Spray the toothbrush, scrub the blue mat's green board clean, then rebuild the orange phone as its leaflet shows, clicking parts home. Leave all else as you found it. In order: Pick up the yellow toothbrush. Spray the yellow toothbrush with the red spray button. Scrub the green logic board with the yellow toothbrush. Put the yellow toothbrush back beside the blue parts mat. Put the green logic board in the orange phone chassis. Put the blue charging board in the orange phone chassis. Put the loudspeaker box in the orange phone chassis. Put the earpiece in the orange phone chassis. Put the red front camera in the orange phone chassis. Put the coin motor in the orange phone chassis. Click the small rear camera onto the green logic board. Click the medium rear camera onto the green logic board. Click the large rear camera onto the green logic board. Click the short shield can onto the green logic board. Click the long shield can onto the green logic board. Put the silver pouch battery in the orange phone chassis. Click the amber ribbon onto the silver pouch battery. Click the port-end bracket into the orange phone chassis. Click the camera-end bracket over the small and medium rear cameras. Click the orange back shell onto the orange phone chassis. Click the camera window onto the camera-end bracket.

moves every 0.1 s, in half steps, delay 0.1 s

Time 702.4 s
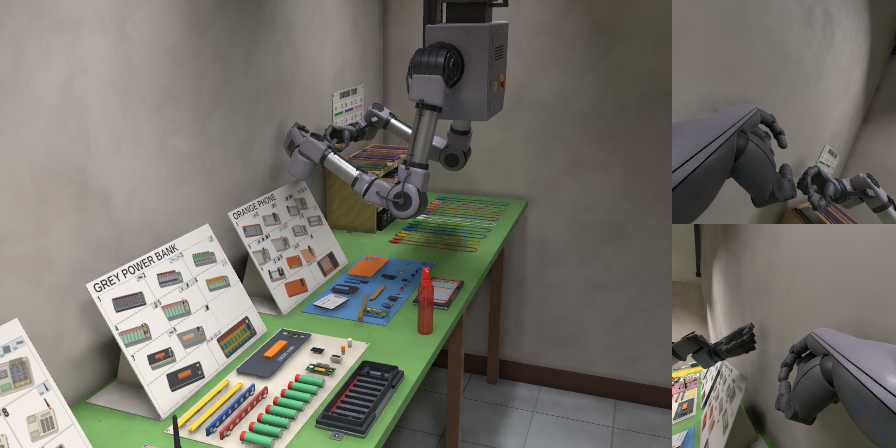C517 R495614819479551417414450491000t515539608i521550609m505544568r488541561l473539555e599624835 L480598781547513587573549453011t515472608i522435610m505457574r489460566l473462559e545625693

L512530444480514529500
L513530446480514529500
L515532445481512530500
L515532445480512529500
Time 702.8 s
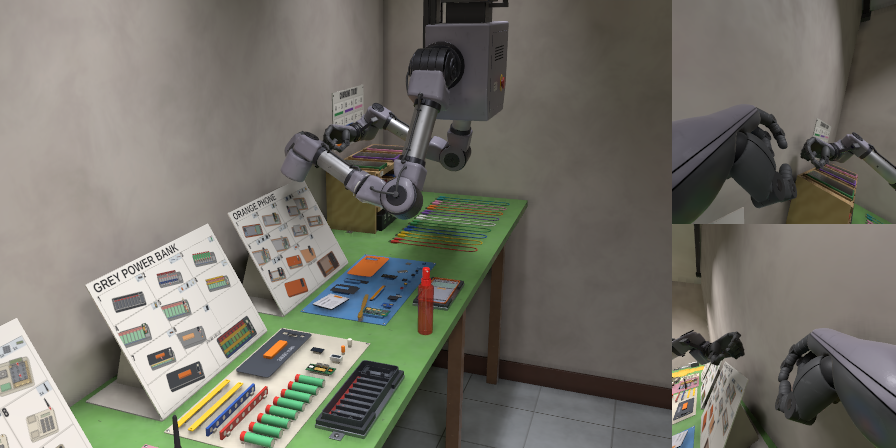C517 R495614819479551417414450491000t515539608i521550609m505544568r488541561l473539555e599624835 L483605769549536579557556439011t515472608i522435610m505457574r489460566l473462559e540619676

L515532445480512529500
L516530447480512529500
L518530446480514529500
L515530445480514529500
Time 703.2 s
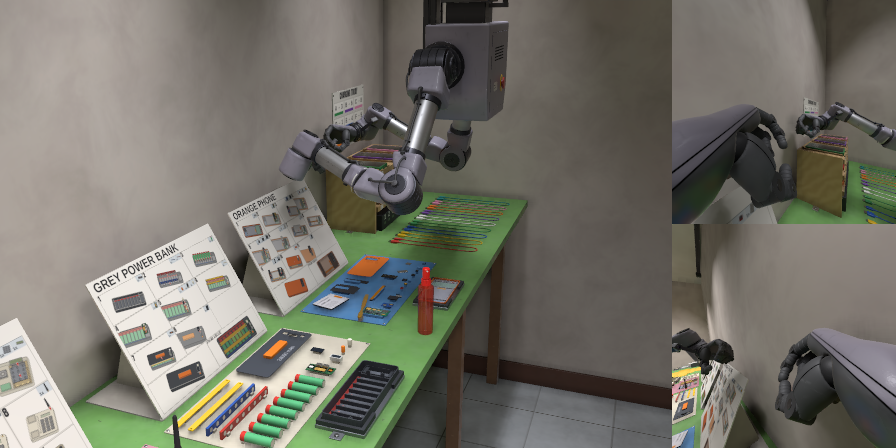C517 R495614819479551417414450491000t515539608i521550609m505544568r488541561l473539555e599624835 L486612759546555570541556428011t515472608i522435610m505457574r489460566l473462559e538611661

L515532445478512529500
L516532447480512529500
L518532446480512529500
L518532446480512529500
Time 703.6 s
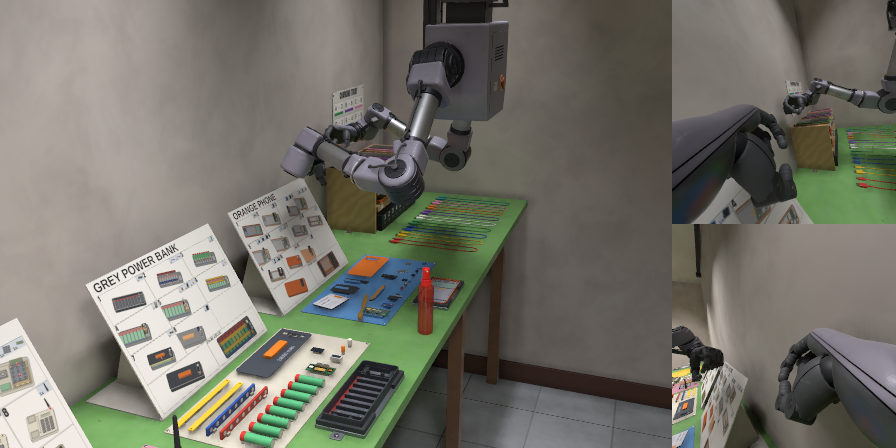C517 R495614819479551417414450491000t515539608i521550609m505544568r488541561l473539555e599624835 L489621745536576554520551416011t515472608i522435610m505457574r489460566l473462559e537600649

L518532446478512529500
L518534446480512529500
L518534446480512529500
L519534444482516528500
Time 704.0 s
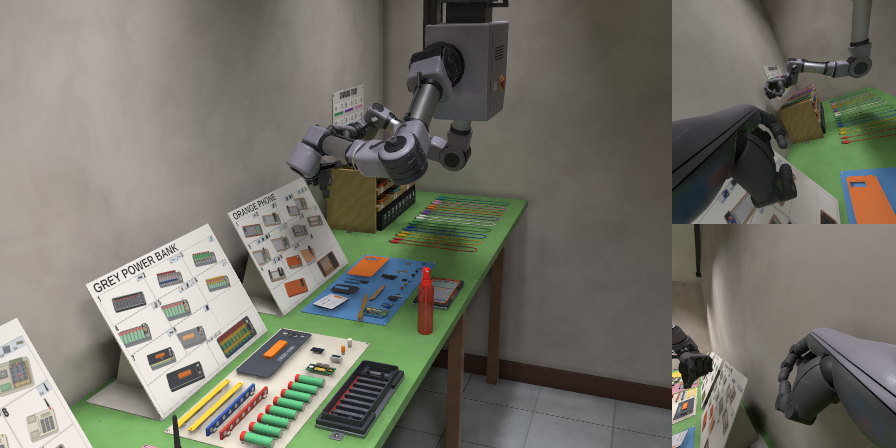C517 R495614819479551417414450491000t515539608i521550609m505544568r488541561l473539555e599624835 L493628733522589539502540408011t515472608i522435610m505457574r489460566l473462559e537585637

L518536442486524522500
L517538440489530514500
L517538440491534510500
L516538438494536507500
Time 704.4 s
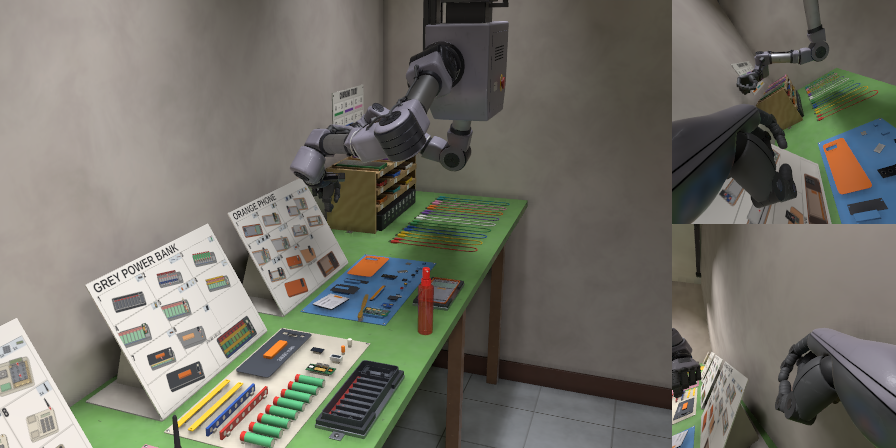C517 R495614819479551417414450491000t515539608i521550609m505544568r488541561l473539555e599624835 L496637720514595527480530407011t515472608i522435610m505457574r489460566l473462559e535571631

L514538439494536505500
L515538441492538506500
L515536441492538508500
L517538440492536508500
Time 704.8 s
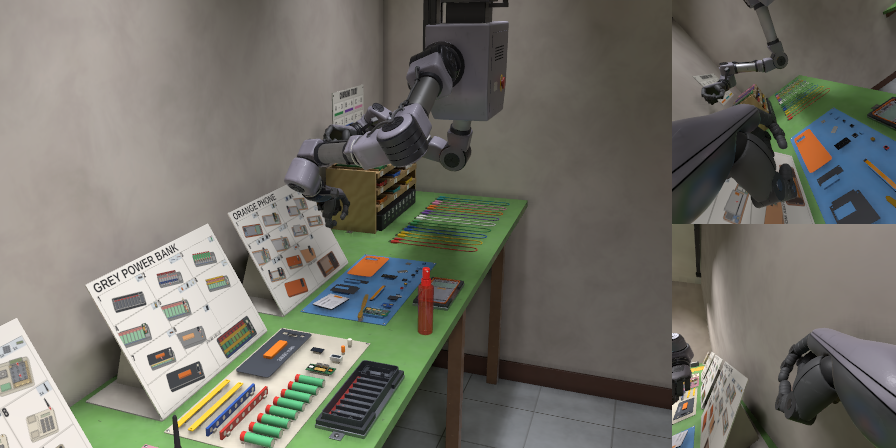C517 R495614819479551417414450491000t515539608i521550609m505544568r488541561l473539555e599624835 L499645707515597519454524414011t515472608i522435610m505457574r489460566l473462559e536574632

L517538440492536506500
L517540440492536506500
L515538441494536507500
L517538440492536508500
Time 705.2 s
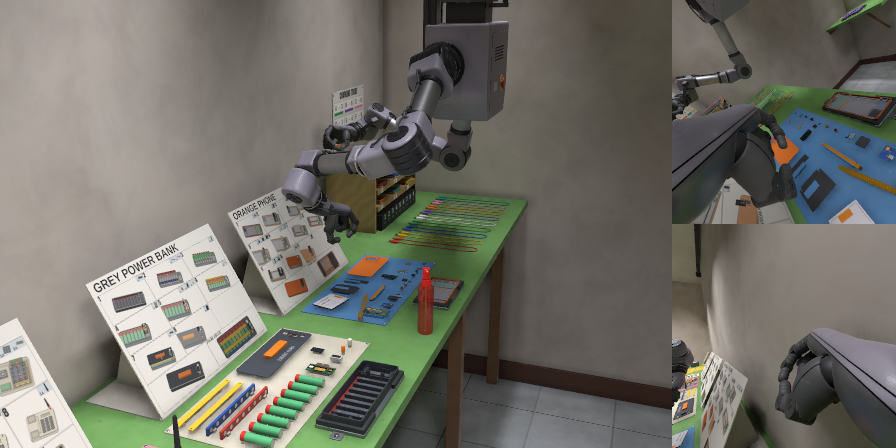C517 R495614819479551417414450491000t515539608i521550609m505544568r488541561l473539555e599624835 L503653693514598511432517429011t515472608i522435610m505457574r489460566l473462559e539579633

L517538440492538508500
L517540440492538508500
L516538443492536506500
L518538442492536506500
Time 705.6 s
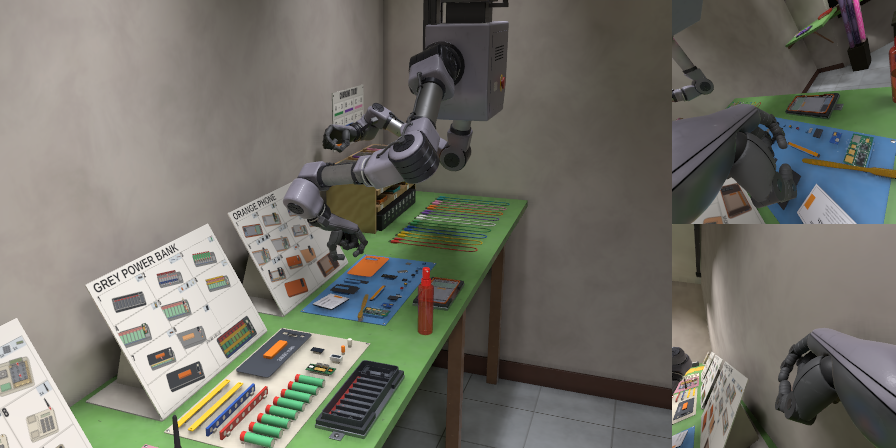C517 R495614819479551417414450491000t515539608i521550609m505544568r488541561l473539555e599624835 L506661680510599504414511449011t515472608i522435610m505457574r489460566l473462559e543584635

L517540440492536508500
L517540440492536508500
L517538440491536509500
L516540443492536508500
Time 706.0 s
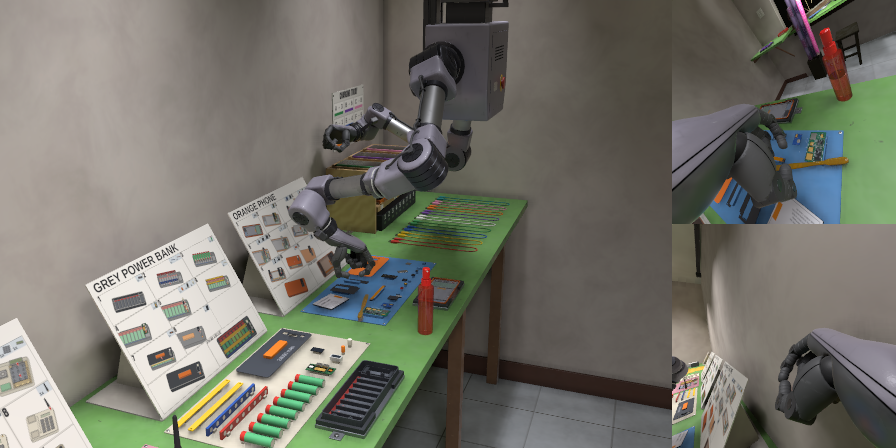C517 R495614819479551417414450491000t515539608i521550609m505544568r488541561l473539555e599624835 L510670667505600497404504474011t515472608i522435610m505457574r489460566l473462559e548589637

L516548447492532508500
L514552457494526507500
L509550476495516504500
L503538492
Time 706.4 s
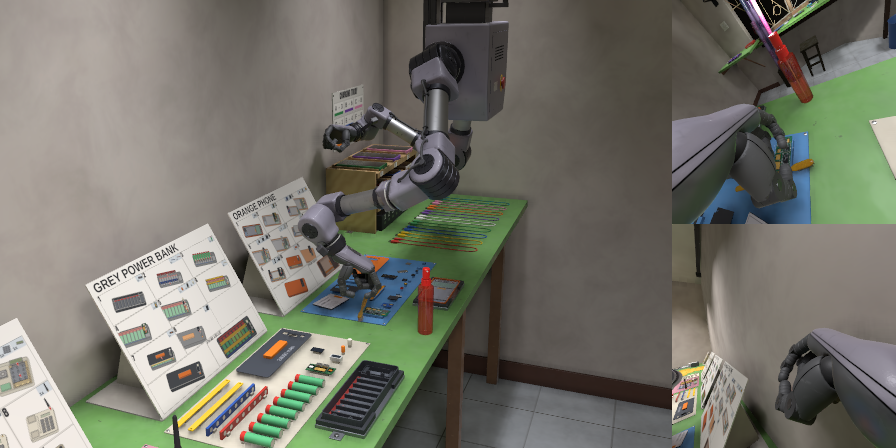C517 R495614819479551417414450491000t515539608i521550609m505544568r488541561l473539555e599624835 L512678657500600494400500493011t515472608i522435610m505457574r489460566l473462559e555595640

L499520503
hold
hold
hold
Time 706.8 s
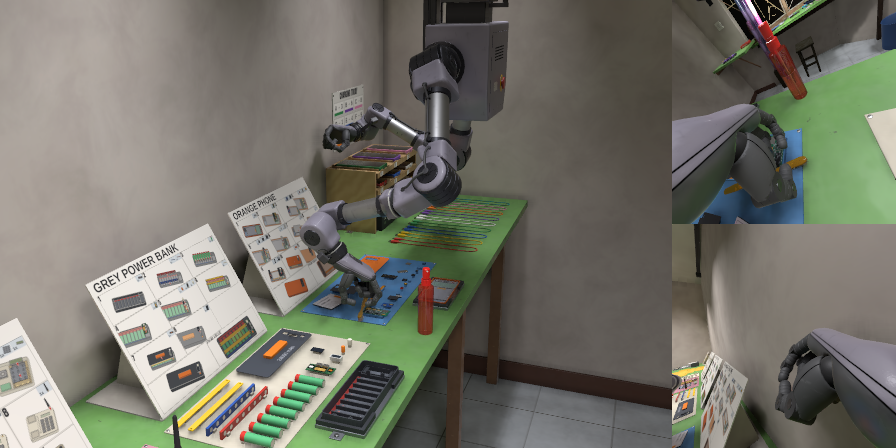C517 R495614819479551417414450491000t515539608i521550609m505544568r488541561l473539555e599624835 L513683656499600493400499496011t515472608i522435610m505457574r489460566l473462559e558601645

L500504500
L499508498
hold
hold
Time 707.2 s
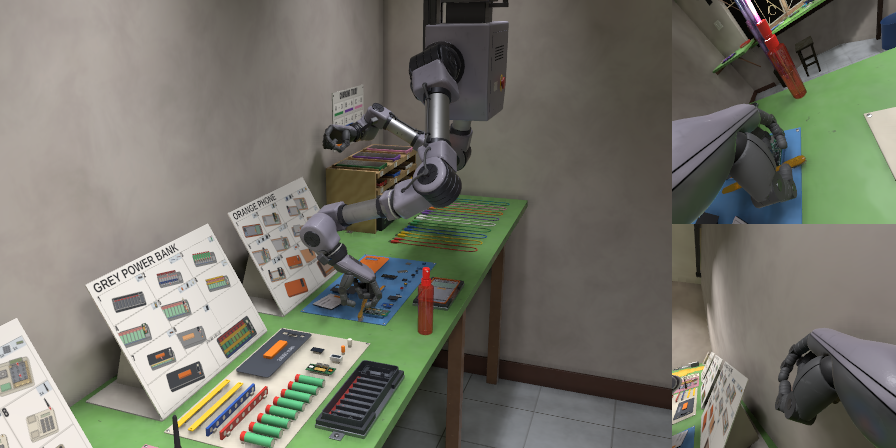C517 R495614819479551417414450491000t515539608i521550609m505544568r488541561l473539555e599624835 L512684656499600492400499496011t515472608i522435610m505457574r489460566l473462559e558602646

L500500500
hold
hold
L503514503
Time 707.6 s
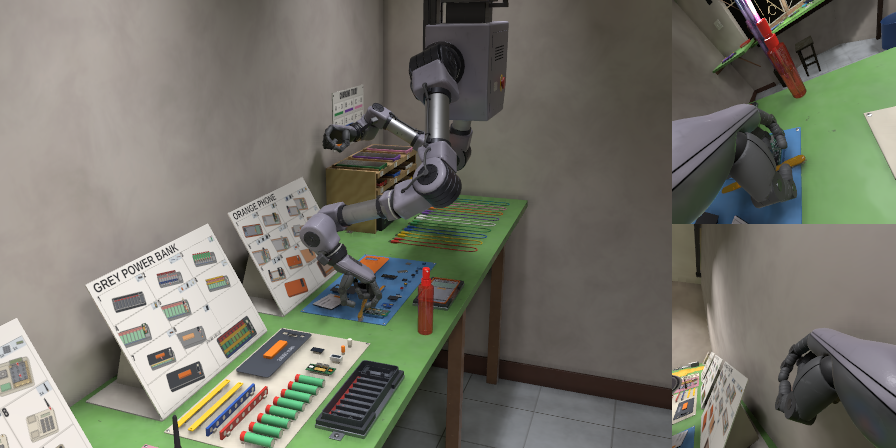C517 R495614819479551417414450491000t515539608i521550609m505544568r488541561l473539555e599624835 L512684656499600492400499496011t515472608i522435610m505457574r489460566l473462559e558602646

L505528506503500501500
L505530506
L501522502
L500514500
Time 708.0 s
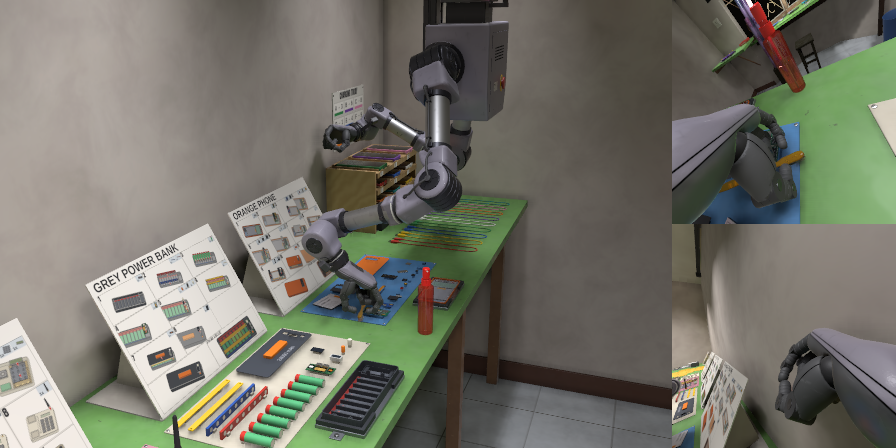C517 R495614819479551417414450491000t515539608i521550609m505544568r488541561l473539555e599624835 L513689657499600494400498496011t515472608i522435610m505457574r489460566l473462559e559605649

L500508500
hold
L500500500
hold
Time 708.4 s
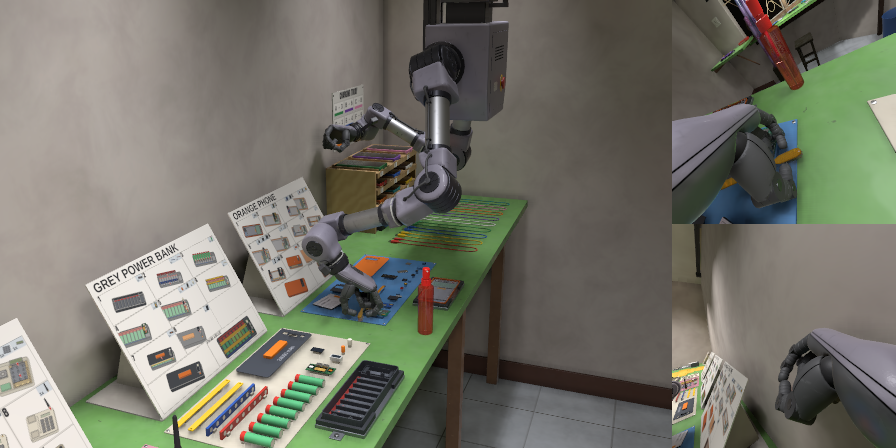C517 R495614819479551417414450491000t515539608i521550609m505544568r488541561l473539555e599624835 L513691657498600494400498496011t515472608i522435610m505457574r489460566l473462559e559607651

hold
Lt500497501i499504500
Lt500496501i499505500
Lt500496500i499505500
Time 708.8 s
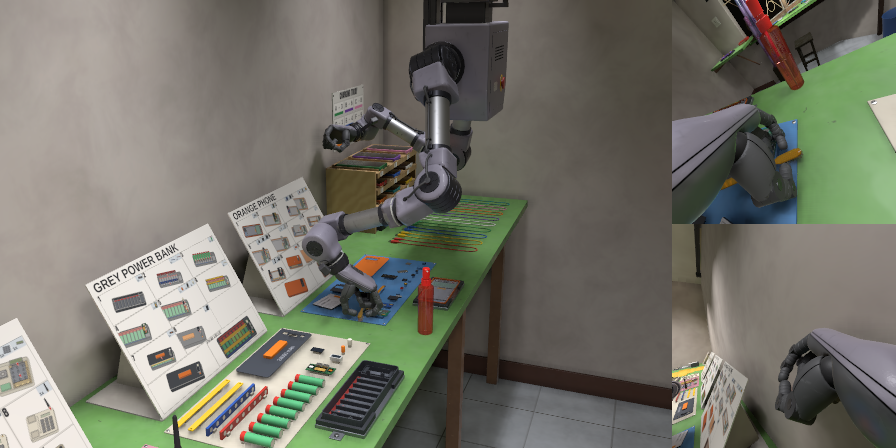C517 R495614819479551417414450491000t515539608i521550609m505544568r488541561l473539555e599624835 L513691657498600494400498496008t515470608i522437610m505457574r489460566l473462559e559607651

Lt500497500i499505500
Li499505500
Lt500497500i499505500
Lt500501499i500501499
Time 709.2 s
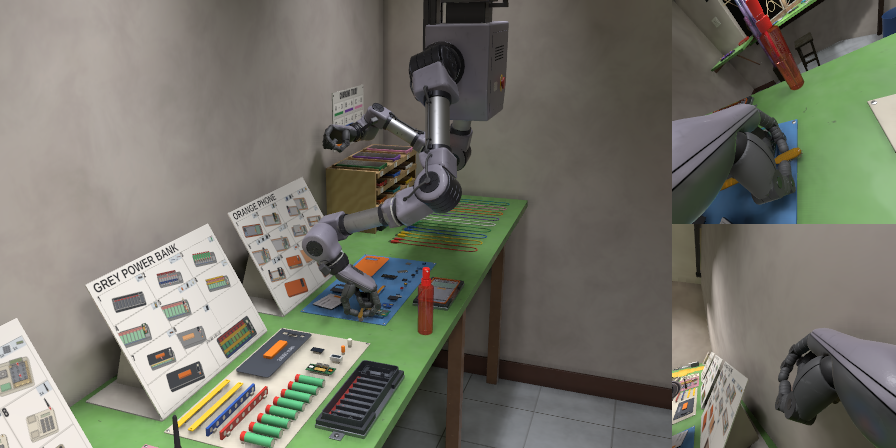C517 R495614819479551417414450491000t515539608i521550609m505544568r488541561l473539555e599624835 L513691657498600494400498496002t515467609i522443610m505457574r489460566l473462559e559607651

Lt501496497i500505496m500500499r500500499l500500499
Lt502491495i500509493m500500497r500500497l500500497
Lt502487494i499512493
Lt502489495m500500497r500500497l500500498
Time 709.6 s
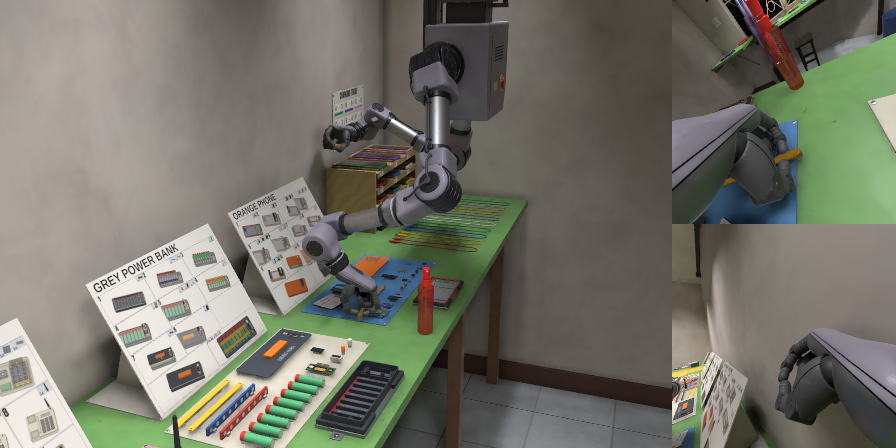C517 R495614819479551417414450491000t515539608i521550609m505544568r488541561l473539555e599624835 L513691657498600494400498496000t515466607i522445609m505457572r489460564l473462557e559607651

Lt502488495i499512493m500500497r500500497l500500498
Lm500500497l500500498
Lm500500497r500500497l500500498
Lm500500497l500499498
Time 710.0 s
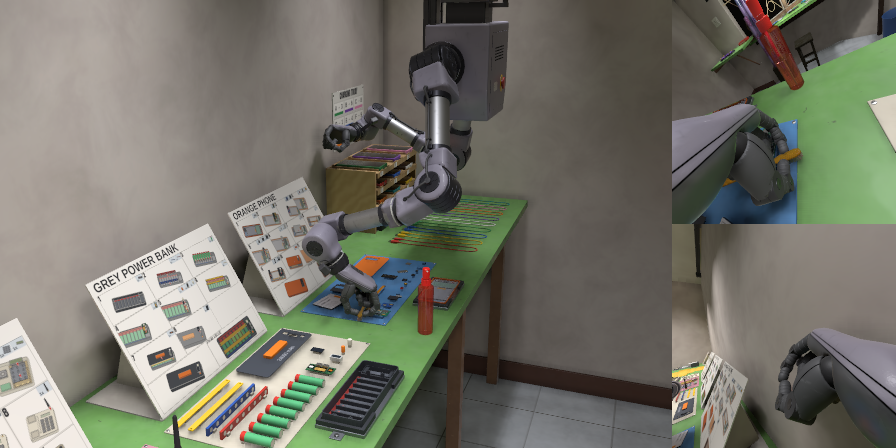C517 R495614819479551417414450491000t515539608i521550609m505544568r488541561l473539555e599624835 L513691657498600494400498496000t515465607i522445609m505457569r489460560l473462555e559607651

L500490500i499512492m500500497r500499497l500499498
L500476500
L499454498m500500497r500499498l500499498
L499432498
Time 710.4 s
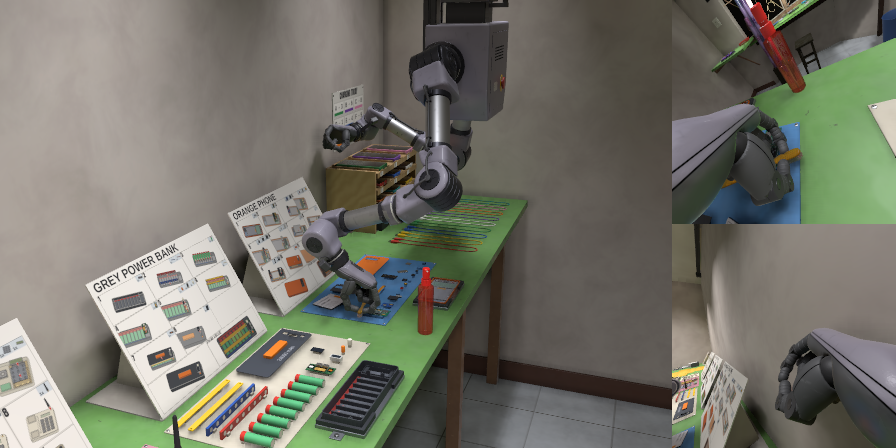C517 R495614819479551417414450491000t515539608i521550609m505544568r488541561l473539555e599624835 L513687657498600493400498496000t515465607i522445609m505457565r488459557l473461552e559605649

L498420496
L499420498m500498499r500499499l500499499
L500434500
L500454500
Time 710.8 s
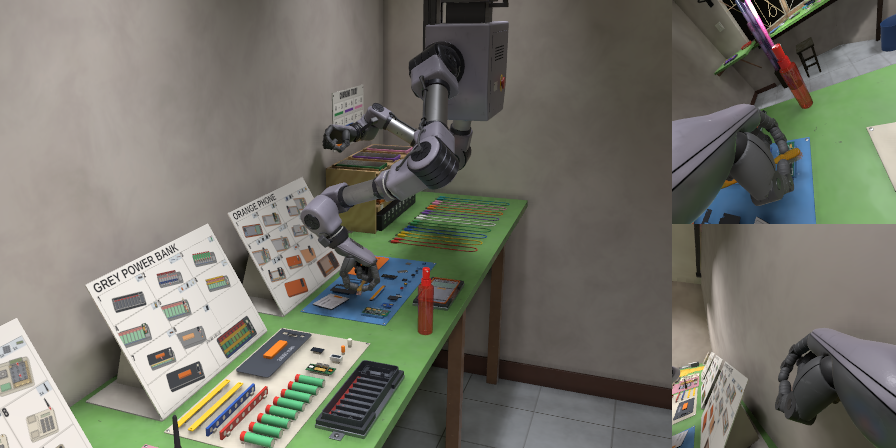C517 R495614819479551416414450491000t515539608i521550609m505544568r488541561l473539555e599624835 L513671657498600493400498496000t515465607i522445609m505455563r488458556l472460551e554587635

L500472500
L501484502
L500492500
hold
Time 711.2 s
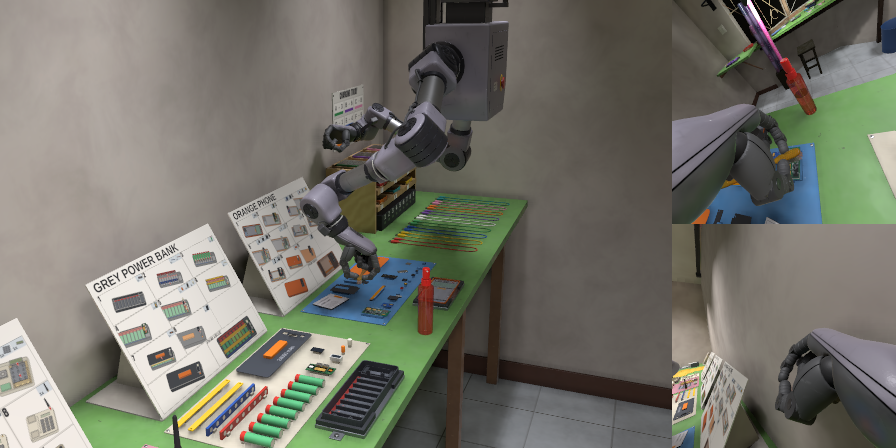C517 R495614819479551416414450491000t515539608i521550609m505544568r488541561l473539555e599624835 L513666657498600493400498496001t515465607i522445609m505455563r488457556l472460550e546573629

hold
hold
hold
B499504503
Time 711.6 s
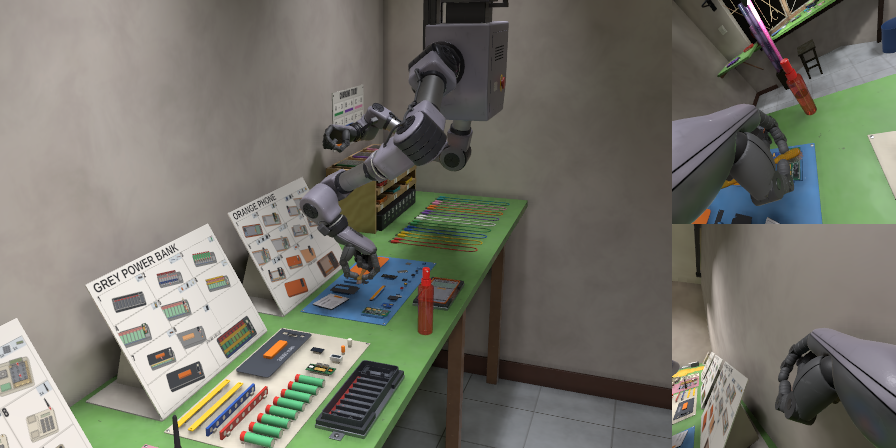C517 R495614819479551417414450491000t515539608i521550609m505544568r488541561l473539555e599624835 L513666657498600493400498496001t515465607i522445609m505455563r488457556l472460550e546572629

B496511507
B493520512
B491528517
B488536522
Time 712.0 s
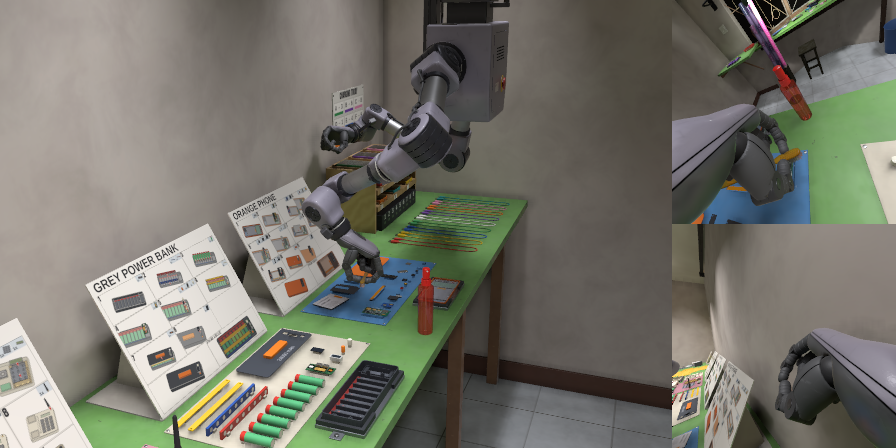C517 R493614810481551416414450489000t515539608i521550609m505544568r488541561l473539555e597624831 L515666649499600494400498493001t515465607i522445609m505455563r488457556l472460550e548572623

L499498498 B486542526
B483549530
B481554533
B479558536
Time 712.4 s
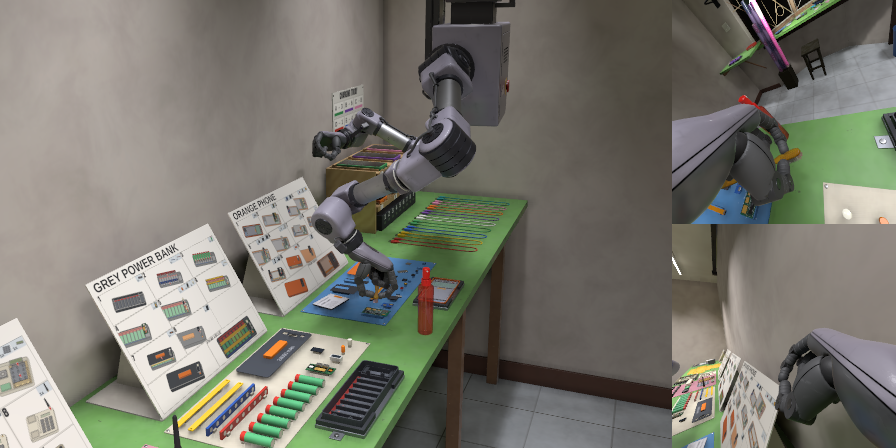C517 R488614782488551415415450482000t515539608i521550609m505544568r488541561l473539555e590624813 L523666623499600493401498485001t515465607i522445609m505455563r488457556l472460550e557572602

B478561538
B476565541
B476566542
B476567542
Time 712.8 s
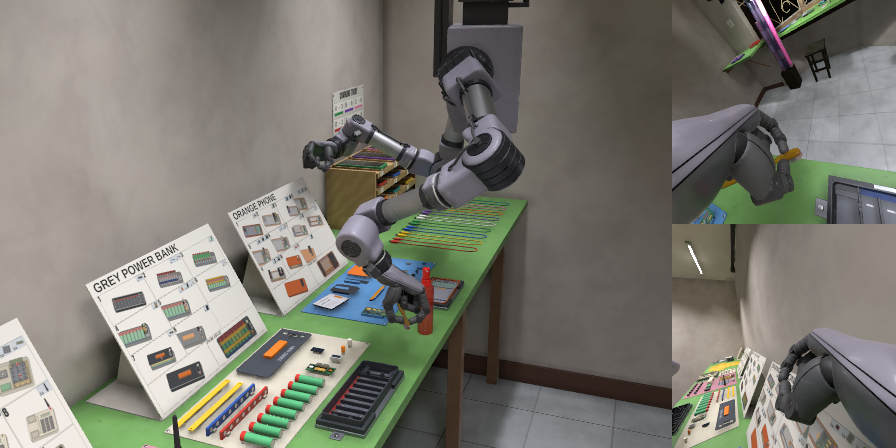C517 R485614741498551414418450473000t515539608i521550609m505544568r488541561l473539555e583624784 L538665587500600493404498474001t515465607i522445609m505455563r488457556l472460550e574572571

B476568543
B476566541
B477564540
B478562538
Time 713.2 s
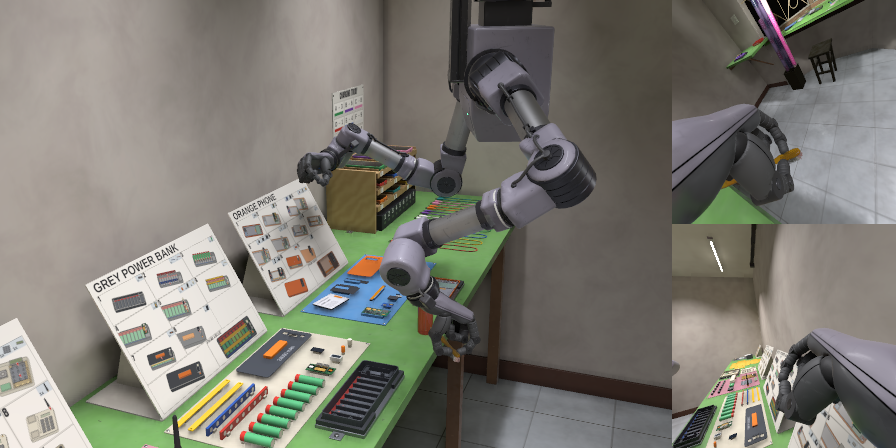C517 R486614697509551414422450462000t515539608i521550609m505544568r488541561l473539555e579624752 L559666552501600493408498462001t515465607i522445609m505455563r488457556l472460550e596572540

B480557535
B482551532
Lt503489496i499513491 B484546529
B486539525
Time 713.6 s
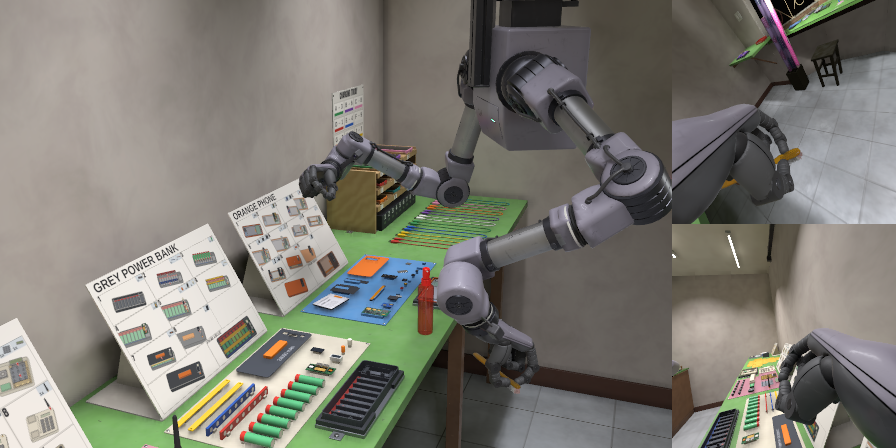C517 R492614661518551416426450455000t515539608i521550609m505544568r488541561l473539555e578624724 L579665524501600493412498453001t515465607i522445609m505455563r488457556l472460550e618572515

B488534521
B491526516
B495517511
B497509506
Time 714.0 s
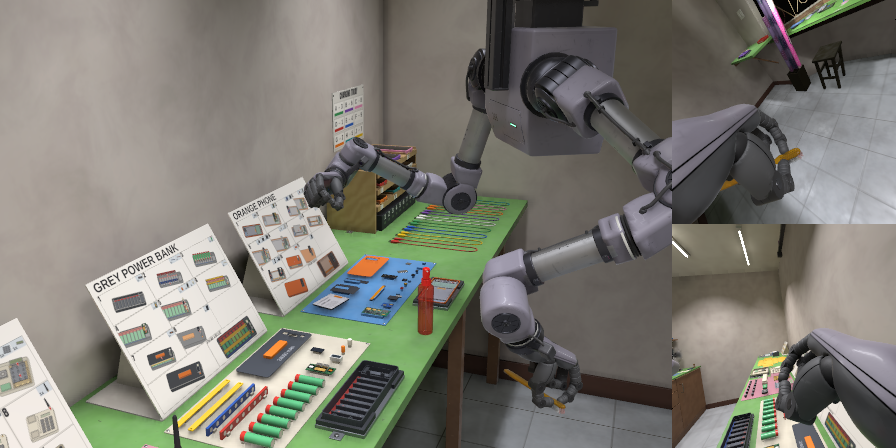C517 R497614642522551417429450450000t515539608i521550609m505544568r488541561l473539555e580624708 L592666509502600494415498448001t515466608i522445609m505455563r488457556l472460550e633572501

hold
hold
hold
hold
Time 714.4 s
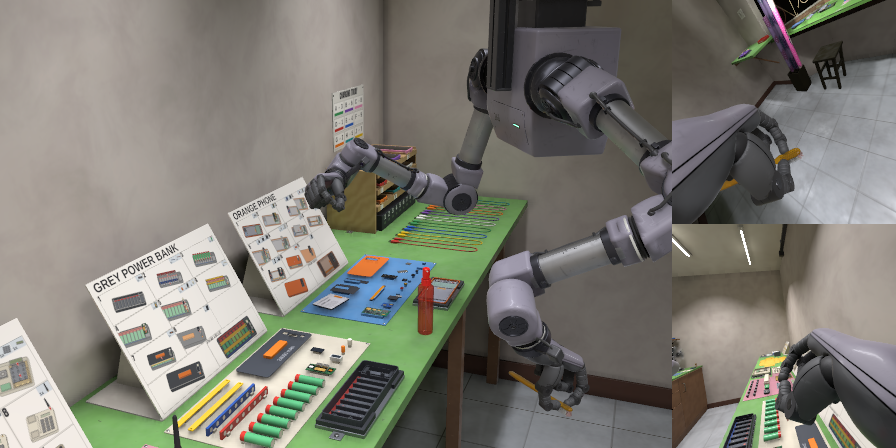C517 R497614640523551417429450450000t515539608i521550609m505544568r488541561l473539555e580624705 L593666508502600494415498447001t515466608i522445609m505455563r488457556l472460550e635572500

hold
R497504499 L491498509502494499500
R497508499499502498500t500498500i500503500m500500501r500500501 L480494520505486498500
R495510498497502497500t500491501i501511500m500500504r500499503l500499503 L470490531506476495500
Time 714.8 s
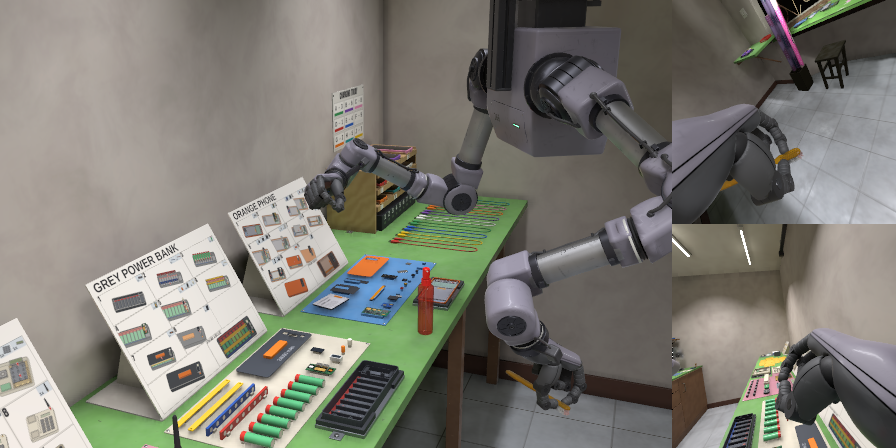C517 R497614640523551417429450450000t515539608i521550609m505544568r488541561l473539555e580624705 L592665510502600495417499445001t515466608i522445609m505455563r488457556l472460550e635573500

R492516497496502495500t500488501i501515500m500500506r500499505l500499504 L462488539508470494500
R490516498496504495500t500490501i501513501 L457488545510466493500
R492516497496504495500t501494500 L455486546512464492500
R492518497496504495500i500502500 L455486546512464492500
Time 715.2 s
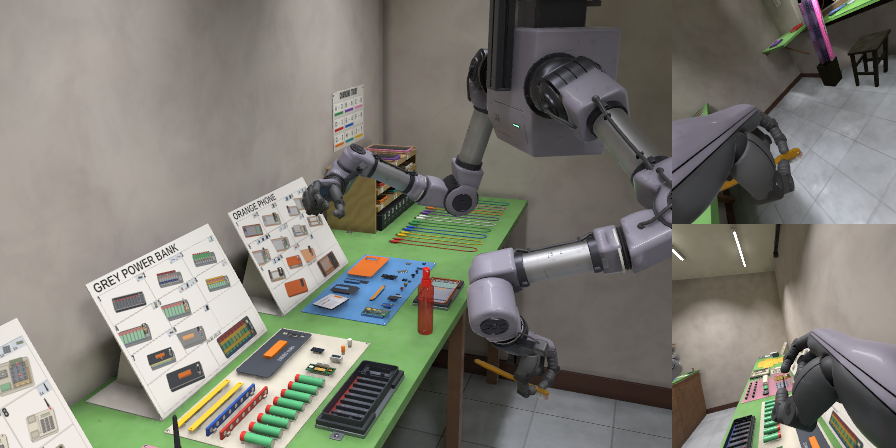C517 R496617639522548415426451453012t515528609i523565610m505544574r489540566l473538559e580624704 L584663518507600502431507428001t515466608i522445609m505455563r488457556l472460550e633581503

R491518495496504495500t500499499 L454486544512464492500
R492518497496504495500 L457488545510466493500
R492518497496504495500 L457486545510466493500
R492518497 L455486546512464492500
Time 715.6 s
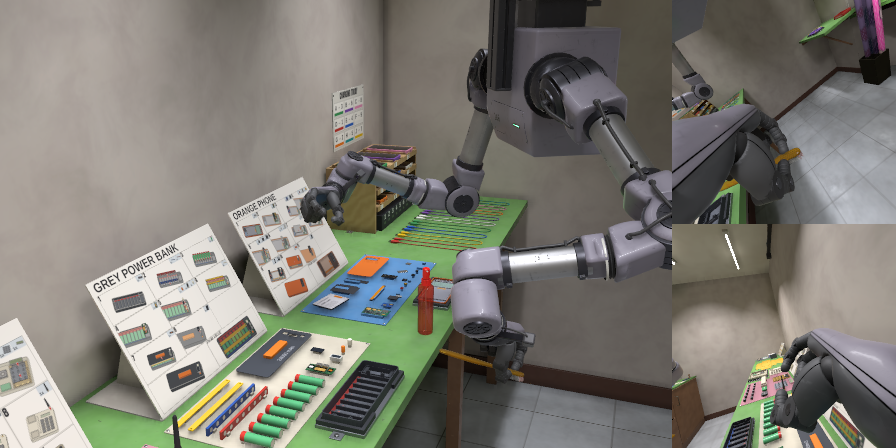C517 R494621638522544413423453457013t515526608i523566609m505544574r489540566l473538559e580625703 L575660529511599512453516413001t515466608i522445609m505455563r488457556l472460550e630588506

R492516497497502497500 L456486544512464492500
R492516497496504495500 L457488545511464495500
R492518497496504495500 L455488546511464495500
R491518495496504495500 L457488545512466492500
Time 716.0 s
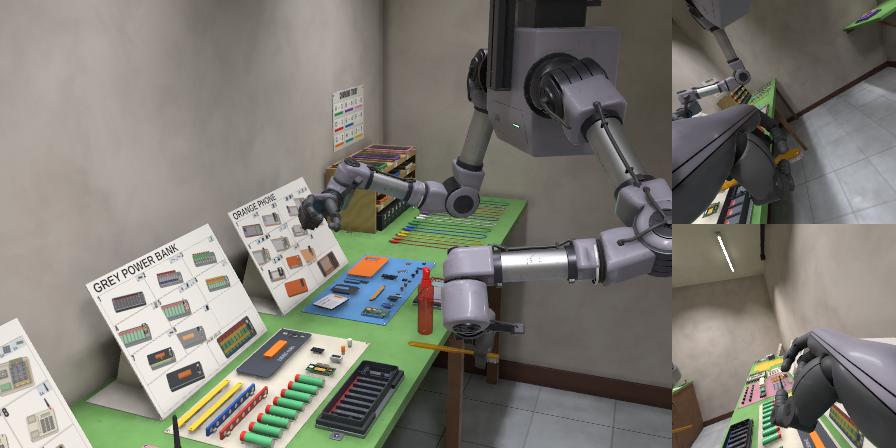C517 R492624638521541411421454460013t515526608i523566609m505544574r489540566l473538559e580625701 L565657539512597523478525406001t515466608i522445609m505455563r488457556l472460550e627591508

R489518496496504495500 L457486545512464492500
R492518497498504495500 L457486545511464495500
R494518496498502495500 L459488545511466495500
R492518497496502495500 L458488547510466493500
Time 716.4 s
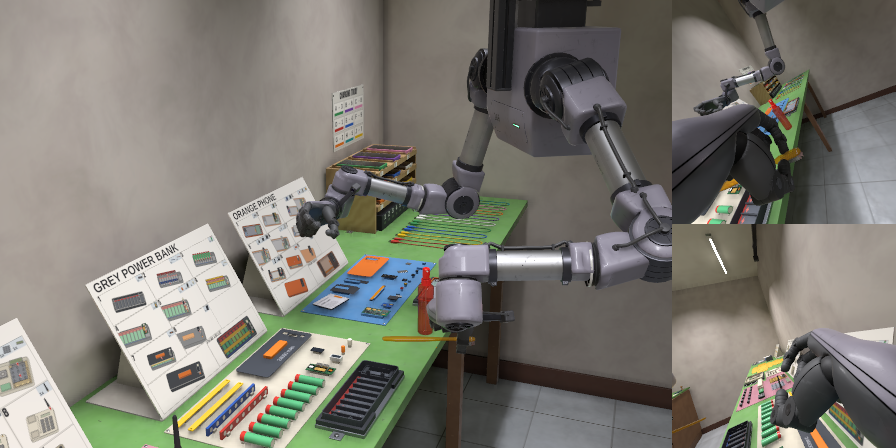C517 R490628637520537410418456463013t515526608i523566609m505544574r489540566l473538559e580625700 L556654549509594534505533406001t515466608i522445609m505455563r488457556l472460550e626595510

R490516498496504495500 L458486547510464493500
R492518497496504495500 L458486547511464495500
R492518497496504495500 L459488545513466494500
R492516497497504497500 L457488545516470491500
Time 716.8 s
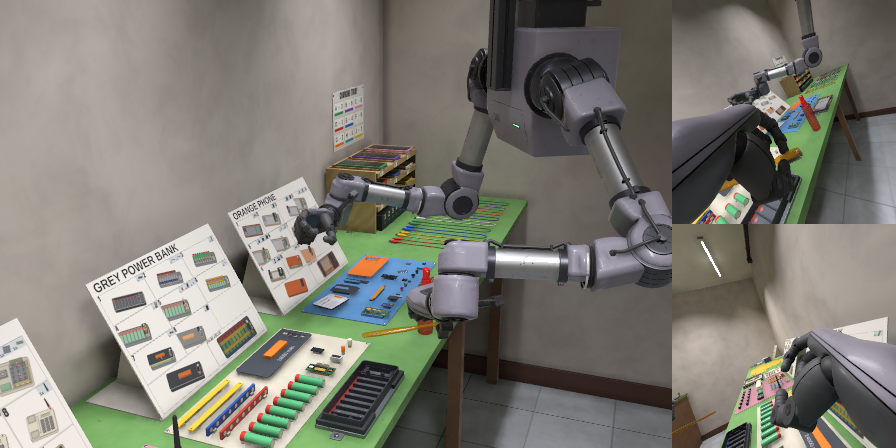C517 R488632636519534408416457467013t515526608i523566609m505544574r489540566l473538559e579625698 L546651559505590543530540413001t515466608i522445609m505455563r488457556l472460550e627599514

R492516497497504497500 L453488547520474487500
R492518497496504495500 L455488546526480484500
R490518498496504495500 L454488544530484484500
R490518498496504495500 L454488544530486484500
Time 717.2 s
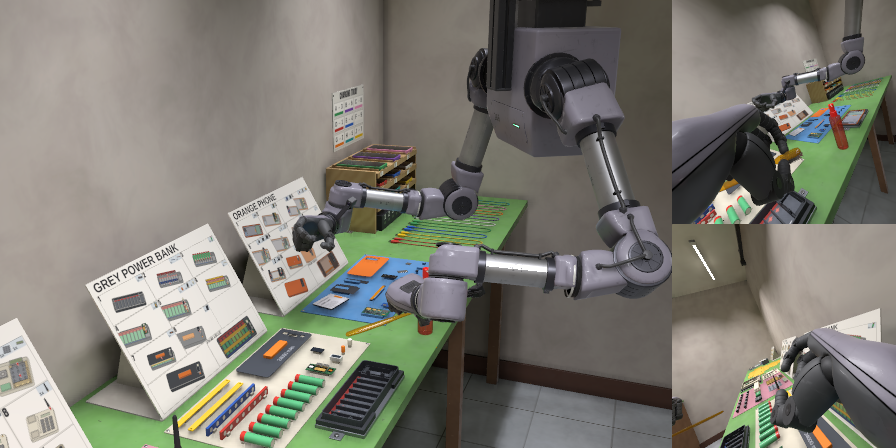C517 R487635635518530406414459470013t515526608i523566609m505544574r489540566l473538559e579625697 L537648570505581558549548428001t515466608i522445609m505455563r488457556l472460550e624607522

R492516497498502495500 L456490544530488484500
R494516496498502495500 L456490544531488482500
R492518497496504495500 L456490544529488483500
R492518497496504495500 L457490545529488483500
